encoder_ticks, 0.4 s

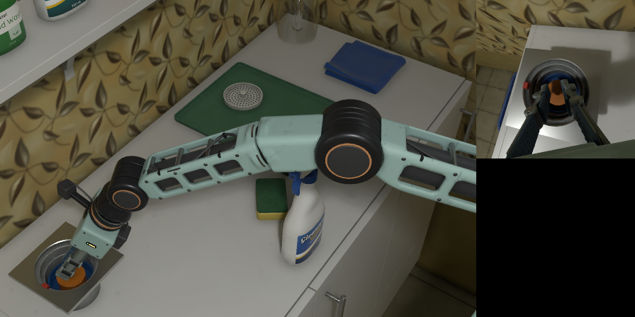R joints -30 69 5 48 -6 31 4, 727 439 82, 45 29 -85, 52 -85 -2, 24. Torso joints 427. Base. Camera -2 780 1078, 48 -53 -70, -75 -66 -1
1704,2832,2101,2600,1979,2397,2093,24,427,0,0,2048

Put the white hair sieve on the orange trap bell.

1724,2767,2101,2648,1983,2415,2092,24,427,0,0,2048
